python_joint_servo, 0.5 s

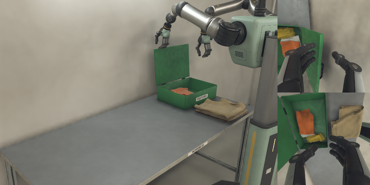R joints 119 16 -114 99 -69 25 -18, 519 -51 397, 0 1 -100, -98 -17 0, 30, tips 0 -25 145, 23 24 147, 0 23 147, -23 24 147. L joints 111 9 -118 53 -67 10 -33, 791 153 445, 44 8 -90, 88 17 45, 45, tips 0 33 145, 23 -30 147, 0 -30 147, -23 -30 147. Torso joints 904. Base. Camera -945 1437 814, 80 -50 -34, -53 -85 2
right.servo_j([2.082, 0.273, -1.991, 1.730, -1.210, 0.442, -0.308])
right.gripper.move(0.030)
right.move_thumb(0.000, -0.025, 0.145)
right.move_index(0.023, 0.024, 0.147)
right.move_middle(0.000, 0.023, 0.147)
right.move_ring(-0.023, 0.024, 0.147)
left.servo_j([1.941, 0.162, -2.066, 0.922, -1.165, 0.171, -0.576])
left.gripper.move(0.045)
left.move_thumb(0.000, 0.033, 0.145)
left.move_index(0.023, -0.030, 0.147)
left.move_middle(0.000, -0.030, 0.147)
left.move_ring(-0.023, -0.030, 0.147)
torso.move(0.904)
base.move(0.000, 0.000, 0.000)

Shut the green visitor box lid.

right.move_middle(0.000, 0.024, 0.147)
left.servo_j([1.915, 0.155, -2.071, 0.905, -1.145, 0.161, -0.578])
left.gripper.move(0.043)
left.move_thumb(0.000, 0.031, 0.145)
left.move_middle(0.000, -0.029, 0.147)
